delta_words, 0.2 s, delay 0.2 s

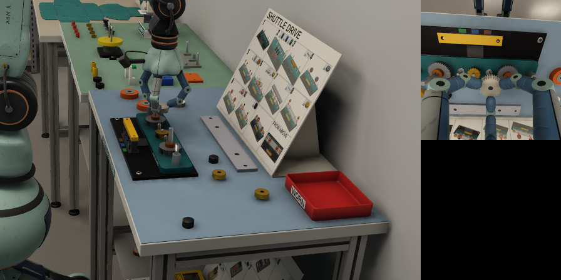R -75 556 1430, -1 100 1, 19 -1 98, 32, tips 0 -25 132, 21 12 132, -20 11 132. Base. Camera 639, 3 40 91, 100 -8 0

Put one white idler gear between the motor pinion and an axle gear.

R down 22 near 5 tipnear 1 close 15t500505498i494496497m506496497 B500500500
